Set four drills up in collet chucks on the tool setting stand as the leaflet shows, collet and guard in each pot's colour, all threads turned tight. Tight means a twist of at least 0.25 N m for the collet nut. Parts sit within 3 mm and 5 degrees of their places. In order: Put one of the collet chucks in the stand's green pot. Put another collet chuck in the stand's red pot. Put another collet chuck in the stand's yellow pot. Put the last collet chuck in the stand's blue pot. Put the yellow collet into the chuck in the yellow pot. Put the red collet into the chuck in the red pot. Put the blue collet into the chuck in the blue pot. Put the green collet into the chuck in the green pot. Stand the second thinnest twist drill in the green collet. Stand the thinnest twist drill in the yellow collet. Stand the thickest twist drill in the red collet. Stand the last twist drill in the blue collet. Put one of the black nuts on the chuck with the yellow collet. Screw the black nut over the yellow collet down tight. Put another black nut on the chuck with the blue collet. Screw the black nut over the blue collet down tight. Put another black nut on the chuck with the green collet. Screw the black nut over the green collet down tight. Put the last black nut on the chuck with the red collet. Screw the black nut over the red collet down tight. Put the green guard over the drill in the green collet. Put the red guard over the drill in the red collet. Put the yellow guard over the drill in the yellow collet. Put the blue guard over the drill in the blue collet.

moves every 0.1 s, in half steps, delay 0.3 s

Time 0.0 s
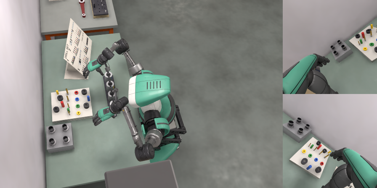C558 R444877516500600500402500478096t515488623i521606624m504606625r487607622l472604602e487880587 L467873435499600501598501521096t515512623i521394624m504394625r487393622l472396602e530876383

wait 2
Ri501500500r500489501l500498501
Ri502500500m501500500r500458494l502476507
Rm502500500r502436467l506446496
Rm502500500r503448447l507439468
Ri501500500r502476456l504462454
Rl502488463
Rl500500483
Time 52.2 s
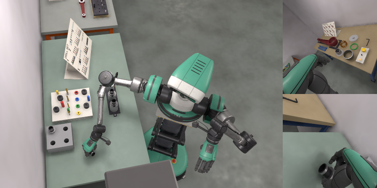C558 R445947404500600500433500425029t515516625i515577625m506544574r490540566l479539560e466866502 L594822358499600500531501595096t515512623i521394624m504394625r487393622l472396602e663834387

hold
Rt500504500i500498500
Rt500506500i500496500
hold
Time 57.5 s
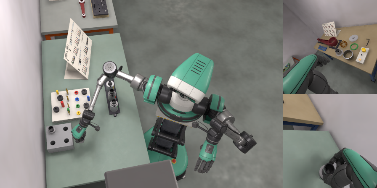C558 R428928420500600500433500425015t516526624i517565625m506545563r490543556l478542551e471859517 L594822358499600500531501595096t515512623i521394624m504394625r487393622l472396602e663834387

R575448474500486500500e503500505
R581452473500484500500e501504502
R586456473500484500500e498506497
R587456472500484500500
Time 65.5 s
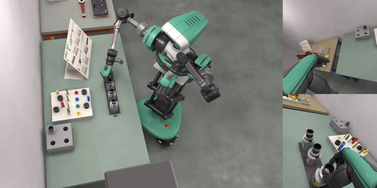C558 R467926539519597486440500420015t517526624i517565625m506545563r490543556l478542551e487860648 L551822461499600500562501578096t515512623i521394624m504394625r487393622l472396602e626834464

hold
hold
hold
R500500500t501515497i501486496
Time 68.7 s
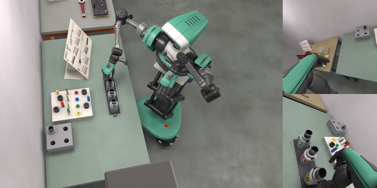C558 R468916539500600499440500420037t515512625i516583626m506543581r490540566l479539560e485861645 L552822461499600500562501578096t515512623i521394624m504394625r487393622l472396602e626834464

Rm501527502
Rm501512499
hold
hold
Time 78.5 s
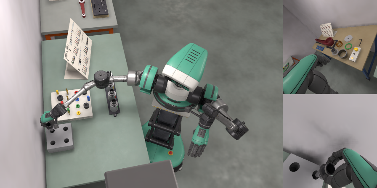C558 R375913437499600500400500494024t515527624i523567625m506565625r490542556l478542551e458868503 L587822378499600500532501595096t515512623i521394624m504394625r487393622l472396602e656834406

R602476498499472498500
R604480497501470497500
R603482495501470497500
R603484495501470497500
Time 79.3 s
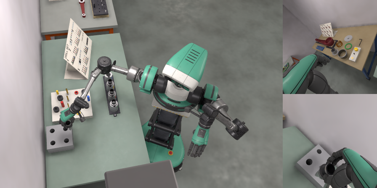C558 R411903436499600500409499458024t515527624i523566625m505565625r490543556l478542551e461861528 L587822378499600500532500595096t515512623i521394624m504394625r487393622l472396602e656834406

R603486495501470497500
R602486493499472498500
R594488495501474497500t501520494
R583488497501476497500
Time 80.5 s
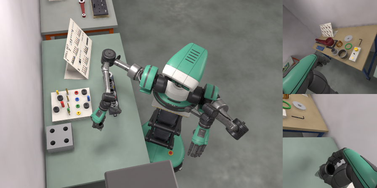C558 R460898435500600500439500421024t515527624i523566625m505565625r490543556l478542551e467857540 L587822378499600500532501595096t515512623i521394624m504394625r487393622l472396602e656834406

B499500485
B498499474
B497499464
B496499455
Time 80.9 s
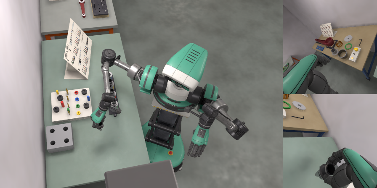C558 R459898435500600500438500421024t515527624i523566625m505565625r490543556l478542551e467857540 L586822378499600500532501595096t515512623i521394624m504394625r487393622l472396602e656834405

Rt500519494 B495499446
B495499438
R503496501 B494499432
B494498427
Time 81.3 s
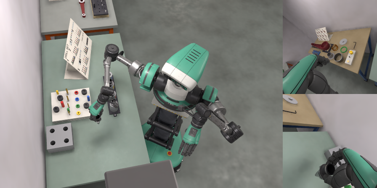C558 R454898450500600500430500428024t515527624i523566625m505565625r490543556l478542551e473857554 L574822379499600500542500591096t515512623i521394624m504394625r487393622l472396602e646834400

B493498423
B493499422
B493499422
B494499422
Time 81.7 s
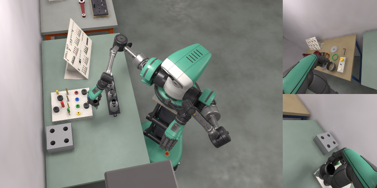C558 R448898480500600500417500444024t514527624i523566625m505565625r490543556l478542551e488857578 L552822387499600500560500580096t515512623i521394624m504394625r487393622l472396602e626834392

B494499425
B494498430
B494498435
B495499442
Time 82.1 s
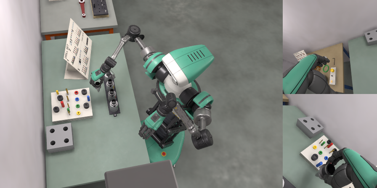C558 R450898516500600500406500465024t514527624i523566625m505566625r490543556l478542551e511857602 L528822401499600500577501564096t515512623i521394624m504394625r487393622l472396602e601834388

B496499450
B497499459
B497500470
Rt502519494i499490497 B498500480
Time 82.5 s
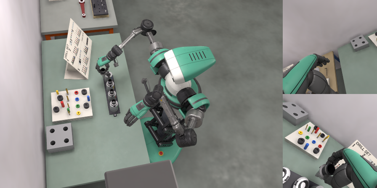C558 R457898545500600500401500484024t514527624i523566625m505566625r490543556l478542551e534857617 L511822417499600501588500547096t515512623i521394624m504394625r487393622l472396602e581834390

B499499491
hold
hold
hold
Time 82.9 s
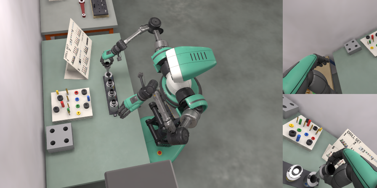C558 R463898559500600500400500494024t514527624i524566625m505565625r490543556l478542551e547857622 L504822425499600501592501539096t515512623i521394624m504394625r487393622l472396602e571834392

hold
hold
hold
Rt503520494
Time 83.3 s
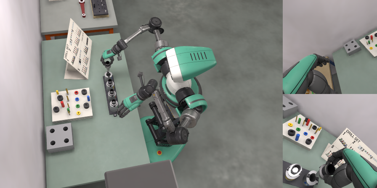C558 R463898559500600500400500494024t514527624i524566625m505565625r490543556l478542551e547857623 L504822426499600501592501538096t515512623i521394624m504394625r487393622l472396602e570834392

hold
hold
R501506502
R502518503
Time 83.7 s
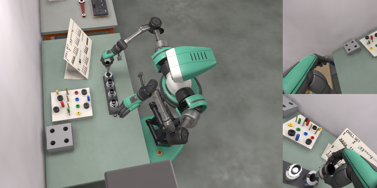C558 R463898559500600500400500494024t514527624i524566625m505565625r490543556l478542551e547857623 L504822426499600501592501538096t515512623i521394624m504394625r487393622l472396602e570834392

R503522505
R503520505
R500522504
R500522504
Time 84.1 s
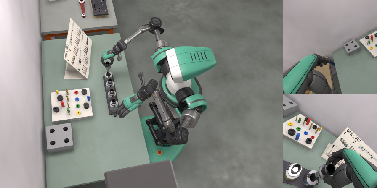C558 R463901559500600500400500494024t515527624i524566625m505565625r490543556l478542551e547856623 L504822426499600501592501538096t515512623i521394624m504394625r487393622l472396602e570834392

R502520503
R504520503
R501520502
R500518500
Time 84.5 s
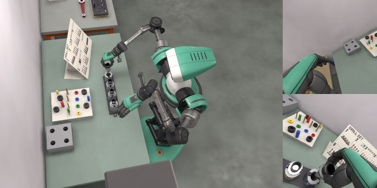C558 R463906561500600500400500494024t515527624i524566625m505565625r490543556l478542551e549856623 L504822426499600501592501538096t515512623i521394624m504394625r487393622l472396602e570834392

R500522500
R499528503
R499538503i498489496m501490496
R501546502
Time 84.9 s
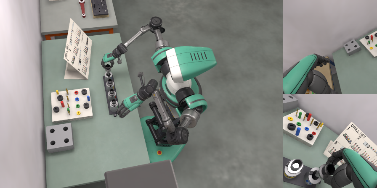C558 R463911561500600500400500494024t515527624i524566625m505565625r490543556l478542551e549855623 L504822426499600501592501538096t515512623i521394624m504394625r487393622l472396602e570834392

R502546499
R502540499
R500528500
R500516500
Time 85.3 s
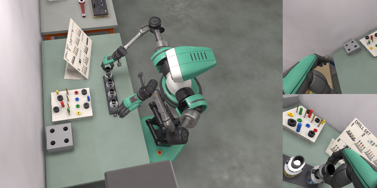C558 R463920562500600500400500494024t515527624i524566625m507565625r490543556l478542551e547855623 L504822426499600501592501538096t515512623i521394624m504394625r487393622l472396602e570834392

R502506499
hold
hold
R500502500t501515496i498492498m499493498
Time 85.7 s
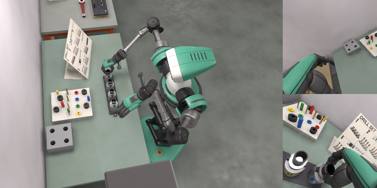C558 R463928561500600500400500494024t515527624i524566625m507565625r490543556l478542551e545856622 L504822426499600501592501538096t515512623i521394624m504394625r487393622l472396602e570834392

Rt500505499i499497499m500498499
Rt500499500i500501500m500501500
Ri500501500m501501500
Rt500499500i500502500m500502500
R502500499t500498500i500502500m500502500
Rt500495500i500506500m500507500r500499501l500499501
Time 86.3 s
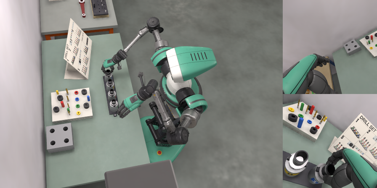C558 R463928561500600500400500494027t515525624i524567625m507566625r490543556l478542551e545856622 L504822426499600501592501538096t515512623i521394624m504394625r487393622l472396602e570834392

Rt500491500i500510501m500511500r501497503l500500503
Rt500493500i500508501m500509500r500498506l500499504
Rt500496500i500504500m500504500r500499504l501498506
Rr500500503
Rr500500502l500500502
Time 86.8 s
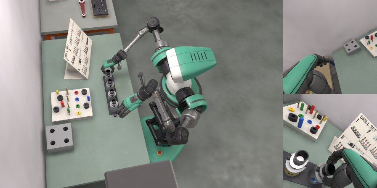C558 R463928561500600500400500494039t515520624i524573625m507573625r490541557l478541552e545856622 L504822426499600501592501538096t515512623i521394624m504394625r487393622l472396602e570834392

R500496500r500500502l500500502
R500480500r500500502
R500464500r500500502e511502503
R500460500r500500502
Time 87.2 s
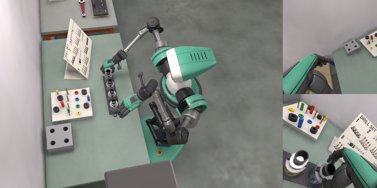C558 R463928561500600500400500494047t515516624i524577625m507578625r490540562l478540558e545856622 L504822426499600501592501538096t515512623i521394624m504394625r487393622l472396602e570834392

R501464502r500500502
R501480502
hold
hold
